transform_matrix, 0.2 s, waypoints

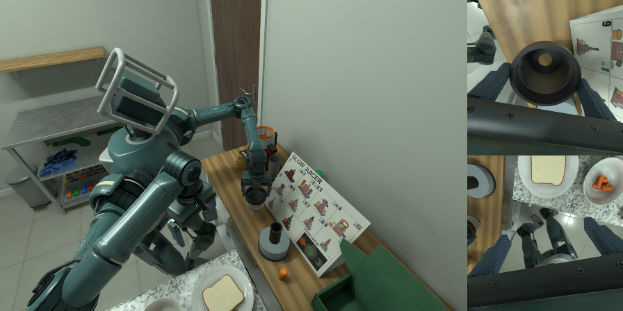R 299 -258 405, 0 0 -100, -45 -89 0, 110. L 425 90 147, 0 -1 -100, 99 13 0, 97. Base. Camera 476 -579 939, -16 75 -65, 98 18 -4
right matrix: 0.891 -0.454 0.003 0.299 -0.454 -0.891 -0.005 -0.258 0.005 0.003 -1.000 0.405; gripper: 0.110
left matrix: -0.128 0.992 -0.002 0.425 0.992 0.128 -0.005 0.090 -0.005 -0.003 -1.000 0.147; gripper: 0.097
base: 0.000 0.000 0.000

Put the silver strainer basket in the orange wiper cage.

right matrix: 0.891 -0.454 0.004 0.299 -0.454 -0.891 -0.005 -0.258 0.006 0.003 -1.000 0.405
left matrix: -0.128 0.992 -0.005 0.426 0.992 0.128 -0.004 0.141 -0.003 -0.005 -1.000 0.187; gripper: 0.091
